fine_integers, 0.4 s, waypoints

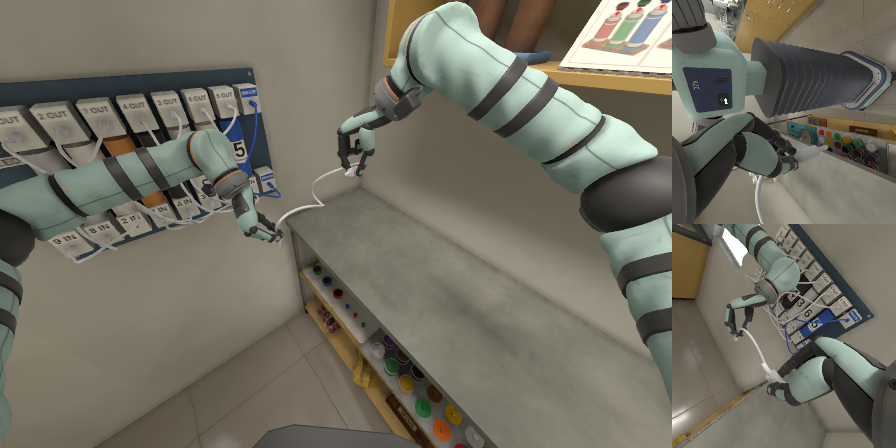R 484 1 1315, -4 1 -100, 47 88 -1, 3, tips 14 28 104, 14 49 105, 6 38 53. L 444 162 1176, 31 -54 -78, 94 28 18, 0, tips 11 -31 105, 18 -46 107, 3 -42 105. Base. Head 4 38. Camera 95 7 1502, 77 5 -64, 7 -100 0
48394,138,131464,-7561,-30077,-27,272,1381,2807,10432,1359,4897,10494,558,3780,5259,44372,16172,117630,15582,19507,-3189,14,1117,-3114,10490,1788,-4567,10650,326,-4210,10465,0,0,0,692,6619

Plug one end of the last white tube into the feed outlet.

47438,2663,131072,-5642,-30365,-32,0,1583,5307,9332,1822,2433,9204,556,3782,5248,42544,22617,125024,17312,16582,293,0,1288,-3973,10243,1701,-3750,10348,322,-3997,10366,-5,6,-4,694,6624
